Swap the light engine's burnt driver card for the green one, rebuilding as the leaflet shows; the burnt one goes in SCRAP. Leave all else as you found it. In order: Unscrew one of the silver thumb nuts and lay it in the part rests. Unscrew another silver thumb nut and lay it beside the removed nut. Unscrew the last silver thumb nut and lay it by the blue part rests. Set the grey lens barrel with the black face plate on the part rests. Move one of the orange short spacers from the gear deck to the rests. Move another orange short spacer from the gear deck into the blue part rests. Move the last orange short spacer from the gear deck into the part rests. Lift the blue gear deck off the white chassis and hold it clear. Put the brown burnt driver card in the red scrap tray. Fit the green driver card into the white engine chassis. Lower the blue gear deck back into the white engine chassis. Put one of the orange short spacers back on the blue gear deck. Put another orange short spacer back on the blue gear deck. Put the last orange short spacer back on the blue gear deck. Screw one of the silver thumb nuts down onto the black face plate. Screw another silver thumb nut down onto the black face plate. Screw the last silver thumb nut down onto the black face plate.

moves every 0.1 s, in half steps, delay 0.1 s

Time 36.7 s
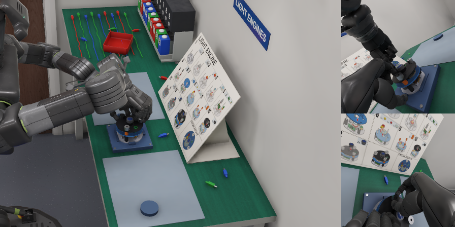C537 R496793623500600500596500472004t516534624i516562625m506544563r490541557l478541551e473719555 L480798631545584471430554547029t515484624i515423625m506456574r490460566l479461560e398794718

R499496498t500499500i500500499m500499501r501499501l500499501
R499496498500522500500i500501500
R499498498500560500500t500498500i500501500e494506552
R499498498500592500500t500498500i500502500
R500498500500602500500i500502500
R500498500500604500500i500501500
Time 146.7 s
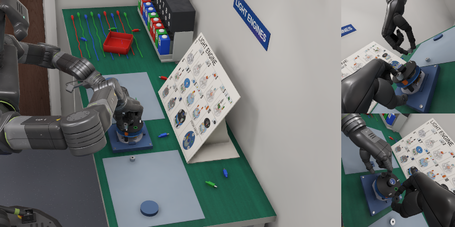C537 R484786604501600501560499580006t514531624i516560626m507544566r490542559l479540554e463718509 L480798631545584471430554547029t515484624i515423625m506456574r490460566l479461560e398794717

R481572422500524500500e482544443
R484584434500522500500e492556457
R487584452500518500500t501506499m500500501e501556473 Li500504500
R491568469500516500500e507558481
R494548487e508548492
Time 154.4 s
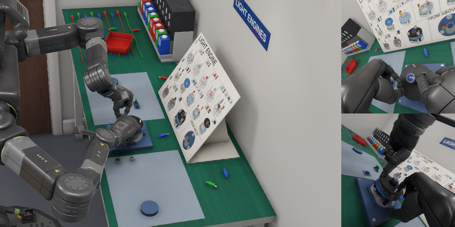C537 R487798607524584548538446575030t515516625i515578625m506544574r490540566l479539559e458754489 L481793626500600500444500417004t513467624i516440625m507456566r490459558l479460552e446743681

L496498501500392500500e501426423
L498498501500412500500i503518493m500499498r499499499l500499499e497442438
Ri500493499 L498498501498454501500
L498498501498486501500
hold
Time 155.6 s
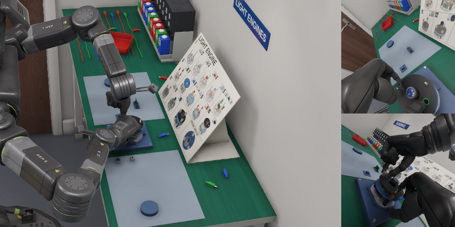C537 R487798607525584548538446575029t515516625i515577625m506544574r490540566l479539559e458755490 L481793627500600500517500401006t514468624i515439626m507455562r490458556l478458551e447727666

L497496503500606500500t500502500i500499500
Ri501493499 L497498503498610501500t500503500i500499499e474474563
L499498502498610501500t500503500i500497499
L498498501500610500500
L499498502499612498500m500500502r500501502l500501501e460496588
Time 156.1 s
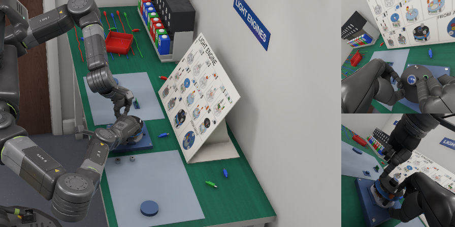C537 R487798607525584548538446575029t515516625i515577625m506544574r490540566l479539559e458754490 L481793626500600500439500421010t514471624i515437625m507455562r490458556l478458551e441719677

L499496502499610498500t501500500m500502507r501503503l501503503
L497498503500612500500m500502508r500501506l500501504
L496498501500604500500m500501507r500500504l501501503e454528588
L499498502499568498500m499500505r500500503l501501506
Lm499499503r500500502
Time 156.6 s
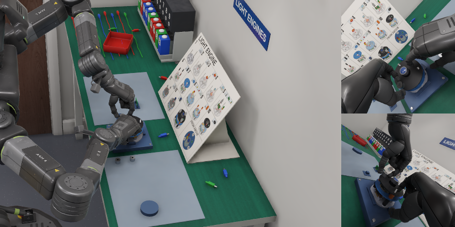C537 R487798607525584548538446575029t515516625i515576625m506544574r490540566l479539559e458754489 L480793626500600501400500504011t515472624i515434625m507457570r490460561l478460554e431722700

L500500500498504501500m500500502r500500502
Lm500500502r500500502
Lr500500502
Lt500497500i500504500r500500502
hold
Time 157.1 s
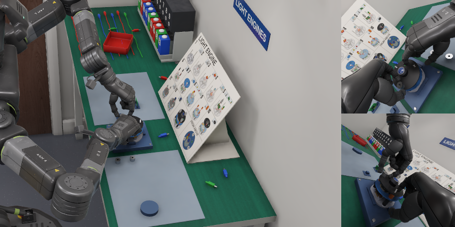C537 R487798607525584548538446575029t515516625i515577625m506544574r490540566l479539559e458754489 L481793626500600500401500517011t515472624i515434625m506457574r490460565l479461559e429723703

Lt500497500i500504500
Lt500497500i500504500
Lt500500501i500504500
Li500501500
L498500501500476500500t501495498i501505498m500500499r500500499l500499499
L498500501501436502500t501491497i501509497m500500497r500500497l500500498e531484448
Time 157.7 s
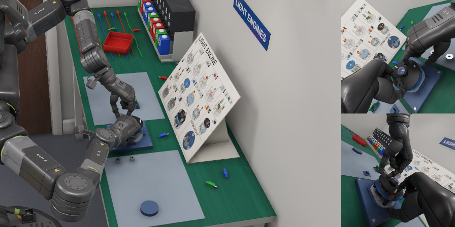C537 R487798607525584548538446575029t515516625i515577625m506544574r490540566l479539559e458754489 L481793627500600500401500516007t515470625i515439626m506457574r490460566l479461559e429723703

Ri501494500 L498498501500404500500t501490497i502510497l501500497
L498498501502390499500i501511497m500500497r500500497l501500497e548476404
L498496501502388499500t502490498m500500497r500500497
L498498501500386500500i501510497m500500497r500500497l500500498e541496401
Ri501494499 L498498501500388500500t503489497m500500497r500500497l500500498
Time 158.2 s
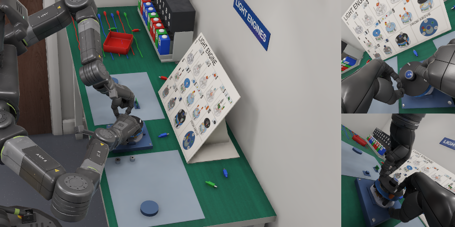C537 R487798607525584548538446575029t515516625i515577626m506544574r490540566l479539559e458754489 L481793627500600500422500437005t513468624i516440625m506457570r490460561l479461556e438719685

L498498501500388500500e530514421
L498498501501388502500t504490497m500500497r500499497l500499498e521502419
L498498501500386500500e522522438
L498496499500410500500m500500497l500499498e523546469
L496500501500450500500
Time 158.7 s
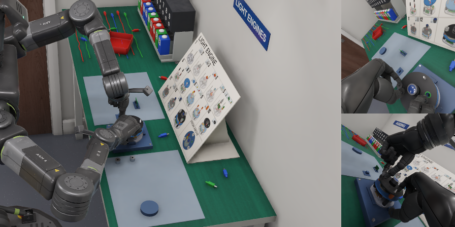C537 R487798607525584548538446575029t515516625i515577625m506544574r490540566l479539559e458754490 L481793626501600500506500400005t514468624i516440625m506456566r490459557l479460553e445721666

Lm500499498r500499499l500499499
L498498501
hold
Lt502493498i501508497m500500499r500499500
Lt501498499i501503499m500500499r499500500
L498498501500508500500t500501500i500499500m500500501r500501500
L498498501500544500500t500501500i500499500m500500501r500501500e491480513
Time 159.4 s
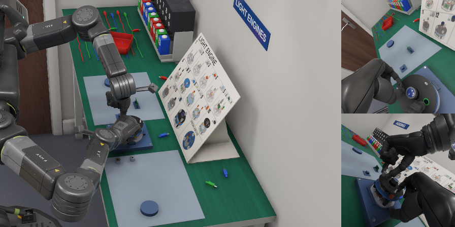C537 R487798607525584548538446575029t515516625i515577625m506544574r490540566l479539559e458754490 L481793626500600500519500402006t515468624i516439625m507455563r490458557l478459551e447727666

L499498502500582500500t500502500i499498500
L499496502500606500500t500503500e478468548
Ri500494500 L499496502500610500500t500503500i500498500
L499498502500614500500t500501500i500497500m500500502r500500502l500501502e469476569
L496498501500612500500t500501500r500501506l501503503
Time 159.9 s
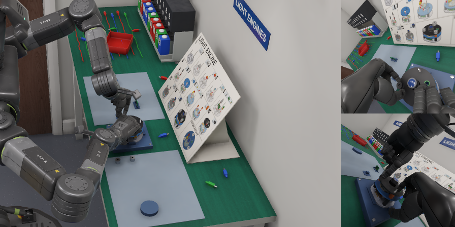C537 R487798607525584548538446575029t515516625i515577625m506544574r490540566l479539559e458755489 L481793626500600500454500411010t515471624i515437625m507455564r490459557l478459551e443721674

L496498501500612500500m500503505l501501505
L497500503500610500500m500502505r500500503l500501503e456510595
L499498502500612500500r500500502l500500502
L499498502500604500500m500500502r500500502l500500502
L499498502500568500500m500500502
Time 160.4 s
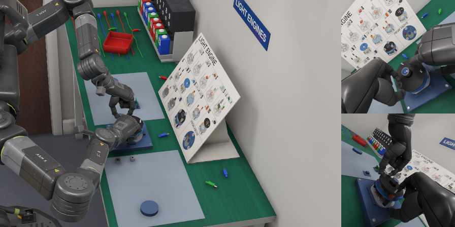C537 R487798607525584548538446575029t515516625i515577626m506544574r490540566l479539559e458754489 L480793626500600501401500487011t514472624i515434625m507458570r490460562l478461556e433721696

L501498502m500500502r500500502
L500498500498504501500m500500502r500500502l500500502
Lm500499502
Ri501494499
Lt500496501i500505500m499499502
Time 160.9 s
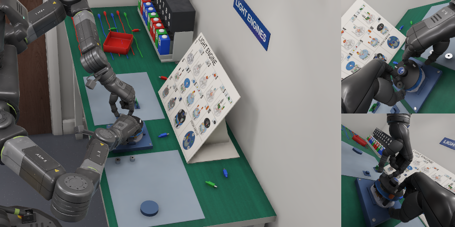C537 R487798607525584548538446575029t515516625i515577626m506544574r490540566l479539559e458754489 L481793626500600500402500518012t514472624i515434625m507458573r490460566l478461559e429724703

hold
Li500505500
Lt501494500i501506500
Ri501494500 Lt500498500i500502500
Lt501494498i501505498m500500499
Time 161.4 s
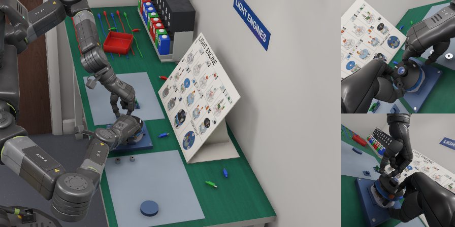C537 R487798607525584548538446575029t515516625i515577625m506544574r490540566l479539559e458754489 L481793626500600500401500517006t515468625i516439626m506457574r490460566l478461559e429724703

L498500501500476500500t501490496i501509496m500500497r500500498l501500498e511490480
L498500501500436500500t502487496i502512496r500500497
L498500501500402500500t501488496m500500497l501499497e545476417
L500498500500388500500m500500497r500500497
Ri501495500 L498498501500386500500m500500497r500500497l501500498e547490400
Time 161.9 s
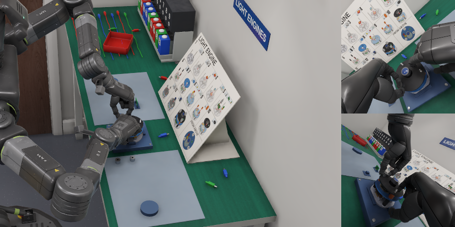C537 R487798607525584548538446575029t515516625i515577626m506544574r490540566l479539559e458754489 L481793626500600499404500471004t514467624i516440625m506457571r490460563l479460557e434721695

Ri501495499 L498498501502388499500t503488497m500500497l500500498
L498498501502388499500m500500497r500500497l500500498e536506411
L498498501500386500500
L499498502500386500500m500500497r500499497l500499498e518500424
Ri501494500 L498500501500386500500e521522440
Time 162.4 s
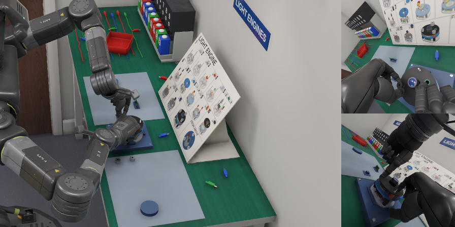C537 R487798607525584548538446575029t515516625i515577625m506544574r490540566l479539559e458754490 L481793626501600500470500405004t514467624i516440625m506456567r491460559l479460554e443721673

L498498501500410500500m500500497l500499498e521542469
L498500501499452502500t504488496m500499498r499499499
L499498502
L498498501500498500500
Lt503489497m500499499r500499499l500499499
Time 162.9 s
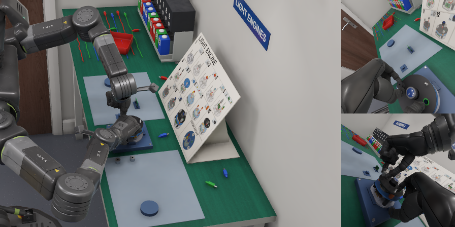C537 R487798607525584548538446575029t515516625i515577625m506544574r490540566l479539559e458754490 L480793626500600500520500402005t515467624i516440626m506455563r490459557l479459552e447727666

Lt502491498i501508497m500500499
Lt500497499i500503499m500501500l501500500
L499498502500508500500t500501500i500499500m500501501r500501501l500501501
Ri500494500 L501498502500544500500i500499500e488464508
L499498502500584500500t500502500i500499500e472432512
L496496501500608500500t500503500i500498500
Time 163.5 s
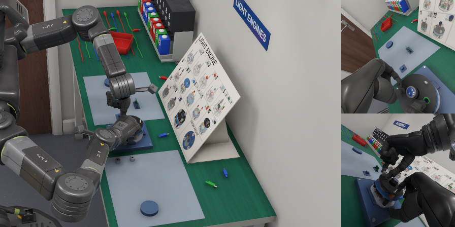C537 R487798607525584548538446575029t515516625i515577625m506544574r490540566l479539559e458754490 L481793626500600500510500400007t514468624i516438626m506456564r490459557l478459552e446725666

L497498503500612500500t500504500i500497500
L499500502498612501500m500500501r500500501l501500501
Ri501493499 L499498502498612501500t500501500m500501505r500500503l500500503
L498496501500614500500i499499500m500501504r500501503e461498592
Ri501494499 L498498501500612500500m500502505r500499505l500501503
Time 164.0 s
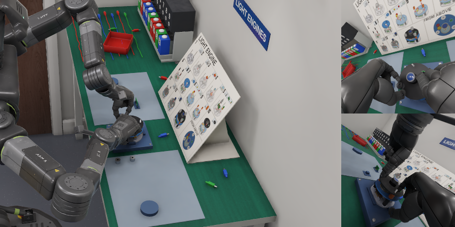C537 R487798607525584548538446575029t515516625i515577626m506544574r490540566l479539559e458754490 L481793627500600500425500434012t514472624i516434626m506456565r490459558l478459553e439717681

L498498501500612500500m500501504r500500505
L499498502500606500500l500500502e453526592
L499498502499568498500m500500502r500501503l500500502
L499498502498528499500m500500502
Ll501501503
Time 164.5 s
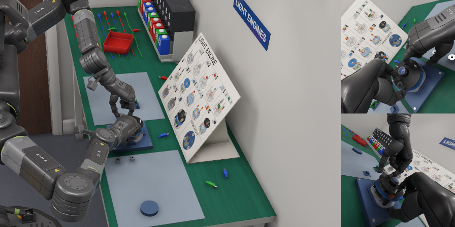C537 R487798607525584548538446575029t515516625i515576625m506544574r490540566l479539559e458754489 L481792627500600501401500515011t514472624i515434626m506458571r490460565l478460557e429720701

Lm500499502l501501502
hold
Lt500495500i500506500m500498502
hold
Lt501495500i501507500
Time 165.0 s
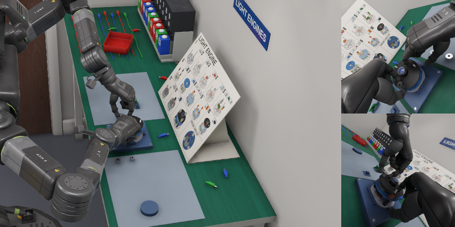C537 R487798607525584548538446575029t515516625i515577625m506544574r490540566l479539559e458754489 L481793627500600500402500517008t514470624i515436626m506457574r490460566l479461559e428721702

Lt501500500i501507500
Lt501496499i501505498m500500499
L498500501t501491497i502509496m500500497r500499498l500500498
L496500501500476500500t501487496i502512495r500500497
L496500499501434502500m500500497l501500497e530478444
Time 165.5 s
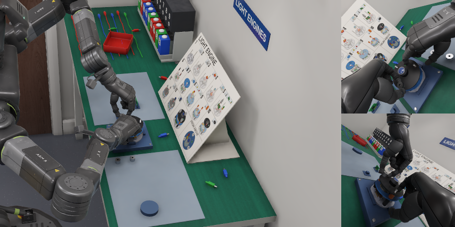C537 R487798607525584548538446575029t515516625i515577625m506544574r490540566l479539559e458754489 L481793627500600500401500516005t515468624i516440625m506456573r490460565l479461558e428721702

L498498499500402500500t501489497m500500497r500500497
L499498498502388499500m500500497r500500497l501499498
L498498501502386499500m500500497r500500497l500500498e546490398
Ri501494500 L498498501500386500500
L498498501500386500500t504489497i501511497m500500497r500500497l500500498
